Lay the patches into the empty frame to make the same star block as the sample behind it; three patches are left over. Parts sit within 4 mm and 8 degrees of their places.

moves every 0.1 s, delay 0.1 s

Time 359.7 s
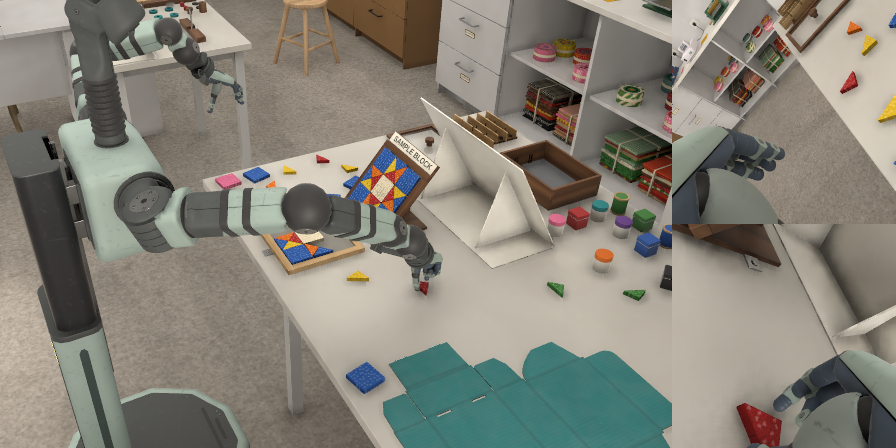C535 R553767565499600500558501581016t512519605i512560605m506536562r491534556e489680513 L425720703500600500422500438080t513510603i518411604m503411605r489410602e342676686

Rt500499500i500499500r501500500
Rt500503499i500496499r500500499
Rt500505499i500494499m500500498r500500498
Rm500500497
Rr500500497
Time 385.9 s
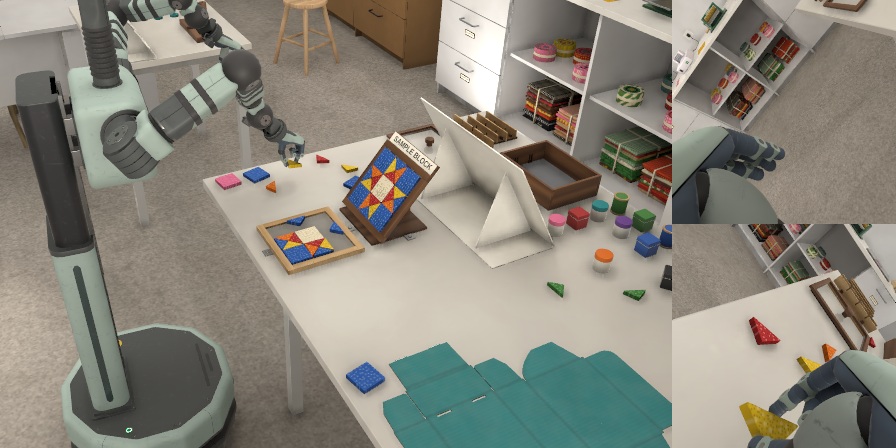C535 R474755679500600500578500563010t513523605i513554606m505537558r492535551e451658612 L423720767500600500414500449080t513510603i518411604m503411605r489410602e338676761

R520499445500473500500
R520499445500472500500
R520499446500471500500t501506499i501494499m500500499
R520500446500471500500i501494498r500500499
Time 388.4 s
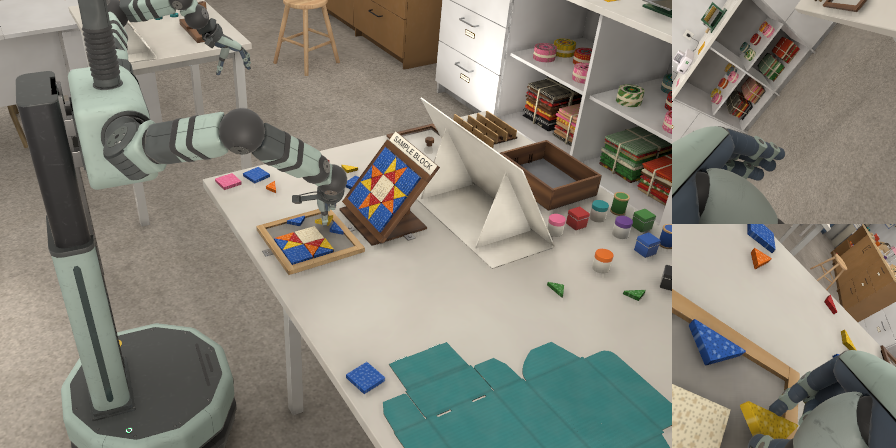C535 R495761622499600500493500600009t513524604i513554605m505537556r492535550e455669565 L423720767500600500414500449080t513510603i518411604m503411605r489410602e338676761

R499507499t500504499i500495499
R499507498t500501500i500498500
R500505497t500499500i500501500
R500503497
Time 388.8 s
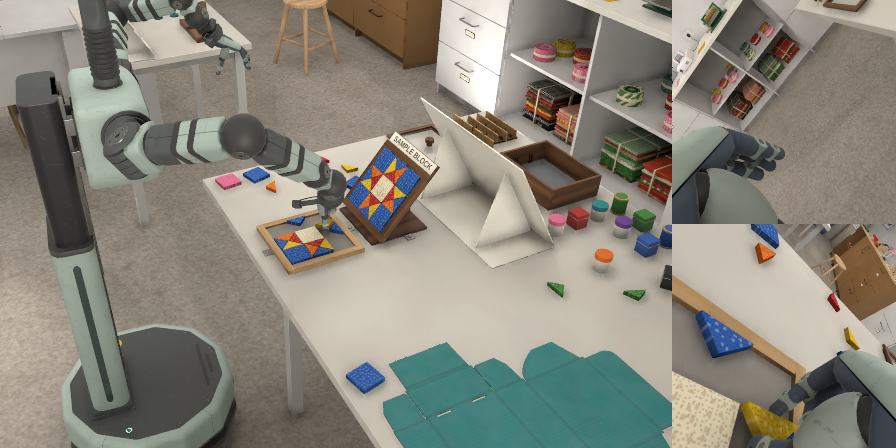C535 R495764621500600501493499600010t513523604i513555606m505537556r492535550e455671564 L423720767500600500414500449080t513510603i518411604m503411605r489410602e338676761

R499502498t500499500i500501500
Ri500501500
Rt500497500i500503500
Rt500494500i500507500m500500502r500500502
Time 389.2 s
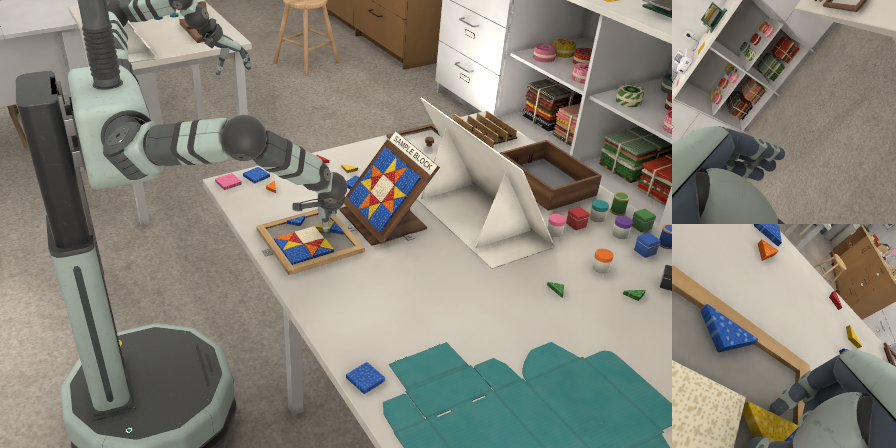C535 R495765621500600501493499600012t513522604i513556606m505537556r492535550e456672564 L423720767500600500414500449080t513510603i518411604m503411605r489410602e338676761

Rm500500504r500499503
Rm500500505r500499504
hold
R499497500m500500502r500500502
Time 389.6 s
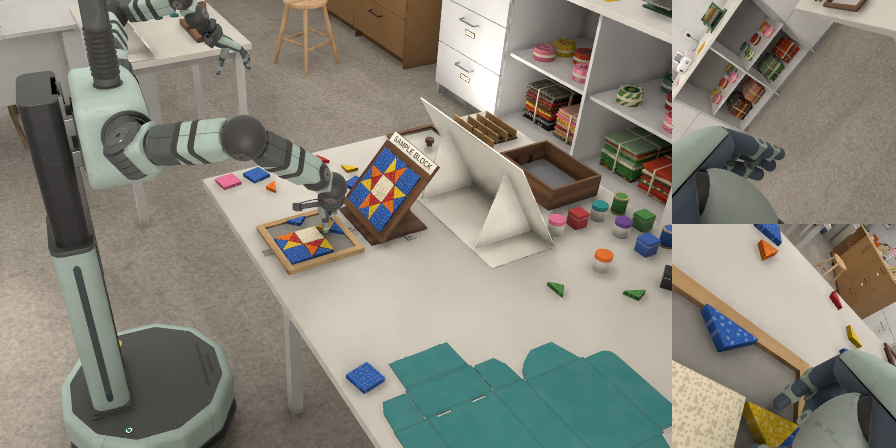C535 R495765621500600501493499600020t513516604i513563606m505536560r492534553e456672564 L423720767500600500414500449080t513510603i518411604m503411605r489410602e338676761

R499487500500501500500
R497476502500503500500m500500501r500500501
R487474514500511500500
R476479528500520500500t500499500i499501499
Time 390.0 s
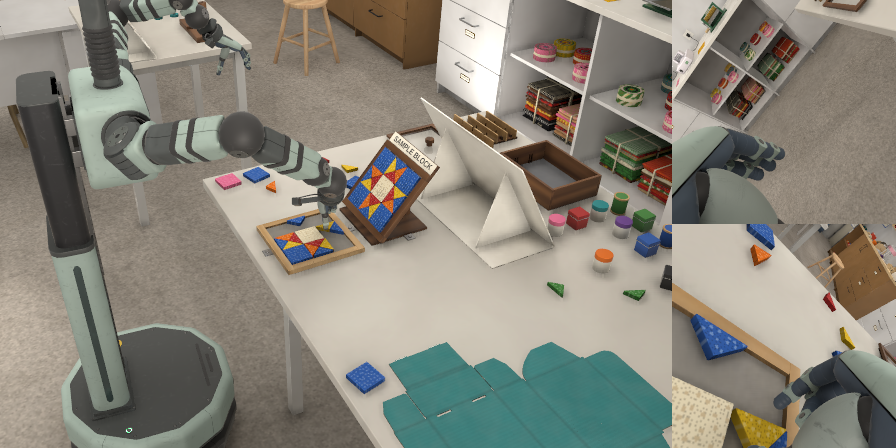C535 R495760622500600501495499600021t513516604i513563606m505536562r492534555e454668563 L423720767500600500414500449080t513510603i518411604m503411605r489410602e338676761

R469487538499528500500t500495500i499505499
R465494542499533500500t500492500i500508500
R464498544499535500500t500490500i500510500
R464498545500535500500t500489500i500511500e507484550
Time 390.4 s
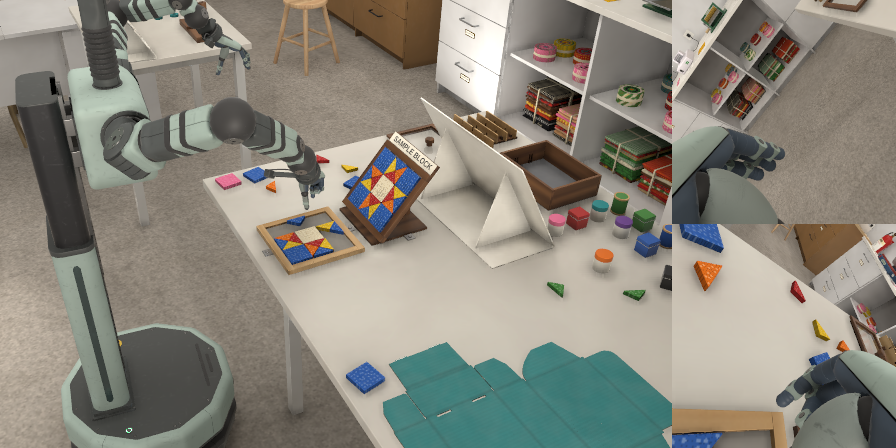C535 R483755636499600500532500595028t512512604i512568605m505536562r492534555e451661565 L423720767500600500414500449080t513510603i518411604m503411605r489410602e338676761

R464498545500532500500t500489500i500510500e504483566
R464498545501527500500t500493500
R463499545501516500500
R463499545501506500500
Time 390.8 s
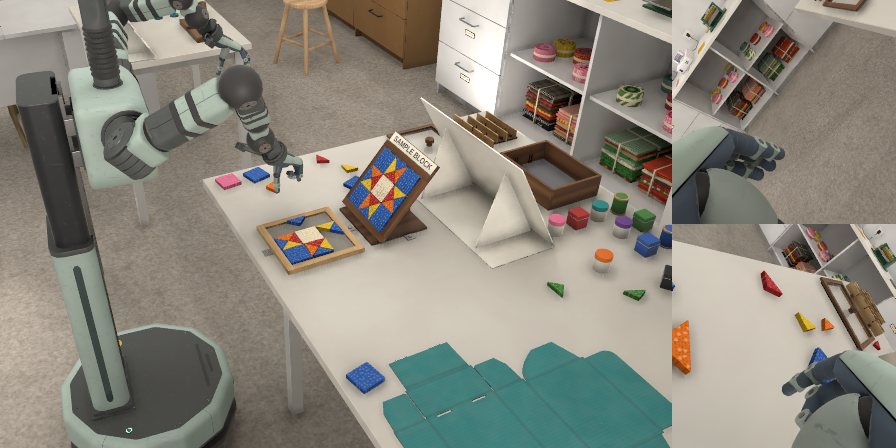C535 R467754658500600499573501568047t512499604i512581605m505536562r492534555e451652599 L423720767500600500414500449080t513510603i518411604m503411605r489410602e338676761

R464499543
R465499542
R468499539
R472499534
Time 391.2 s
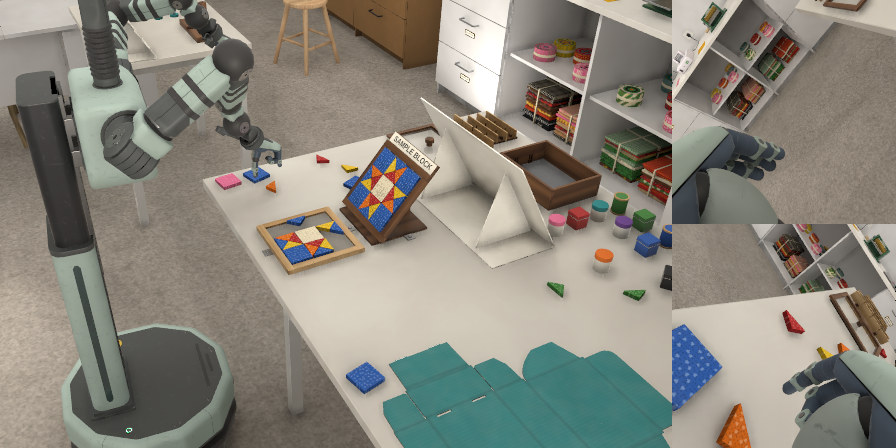C535 R452754677500600499575501566048t512498604i512581605m505536562r492534555e442651622 L423720767500600500414500449080t513510603i518411604m503411605r489410602e338676761

R478499526
R484499518
R491499509
hold
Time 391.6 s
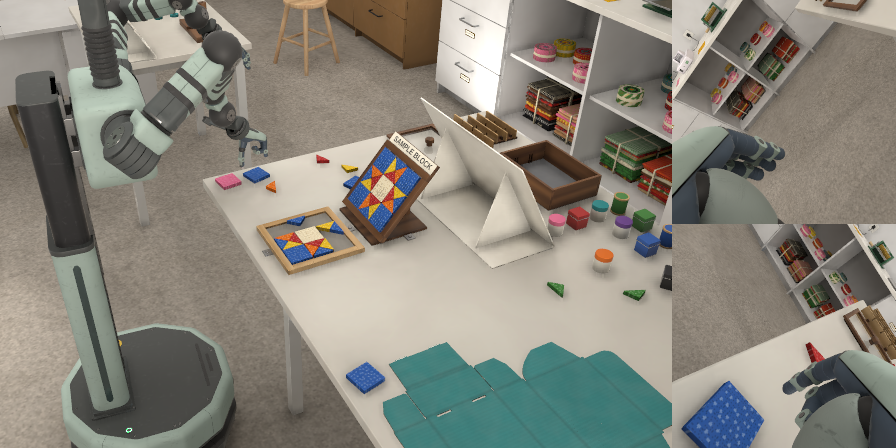C535 R444754688500600499575501566048t512498604i512581605m505536562r492534555e437652630 L423720767500600500414500449080t513510603i518411604m503411605r489410602e338676761

hold
hold
hold
hold
